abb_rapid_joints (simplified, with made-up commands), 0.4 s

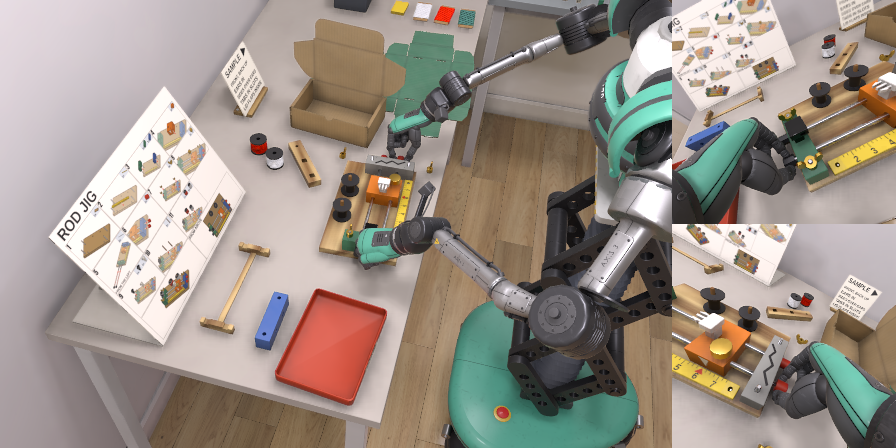R joints 25 46 -52 99 29 -44 54, 474 -156 42, -2 25 -97, 100 3 -1, 3, tips 15 33 124, 16 58 125, 6 44 64, -9 41 57, -21 41 52. L joints 26 50 -57 103 23 -44 66, 461 162 44, 1 -26 -97, -100 -4 0, 4, tips 16 -33 124, 16 -60 125, 7 -44 64, -10 -41 56, -22 -41 52. Torso joints 377. Base. Camera 315 1056 1157, 17 -64 -75, -96 -27 1
T_ROB_R: MoveAbsJ [24.7,46.5,-52.4,98.6,28.6,-43.9,53.6], v10, fine, tool0;
T_ROB_R: g_MoveTo 3.4;
T_ROB_R: Set_thumb [15.4,32.7,123.9];
T_ROB_R: Set_index [15.8,58.2,125.4];
T_ROB_R: Set_middle [6.4,43.9,64.3];
T_ROB_R: Set_ring [-9.5,40.7,57.0];
T_ROB_R: Set_little [-21.3,40.7,51.7];
T_ROB_L: MoveAbsJ [26.2,50.4,-57.4,102.5,23.0,-44.1,65.8], v10, fine, tool0;
T_ROB_L: g_MoveTo 3.8;
T_ROB_L: Set_thumb [16.0,-33.1,123.7];
T_ROB_L: Set_index [16.0,-59.6,125.5];
T_ROB_L: Set_middle [6.6,-44.2,63.6];
T_ROB_L: Set_ring [-10.2,-41.4,56.5];
T_ROB_L: Set_little [-21.6,-40.8,51.6];
Set_torso [377.3];
Set_base [0.0,0.0,0.0];

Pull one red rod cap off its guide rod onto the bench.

T_ROB_R: MoveAbsJ [24.6,47.4,-52.2,98.5,29.7,-43.1,53.0], v20, fine, tool0;
T_ROB_R: g_MoveTo 0.0;
T_ROB_R: Set_thumb [19.3,67.2,107.2];
T_ROB_R: Set_index [22.7,25.2,107.5];
T_ROB_R: Set_middle [6.4,44.9,63.1];
T_ROB_R: Set_ring [-10.1,43.4,55.4];
T_ROB_R: Set_little [-21.4,41.8,51.2];
T_ROB_L: MoveAbsJ [25.9,51.5,-57.2,102.6,23.8,-43.3,65.4], v20, fine, tool0;
T_ROB_L: g_MoveTo 0.0;
T_ROB_L: Set_thumb [19.6,-66.5,107.7];
T_ROB_L: Set_index [22.7,-25.1,106.4];
T_ROB_L: Set_middle [6.6,-45.2,62.6];
T_ROB_L: Set_ring [-10.2,-43.4,55.5];
T_ROB_L: Set_little [-21.6,-41.8,50.6];
Set_base [0.1,-0.1,0.0];
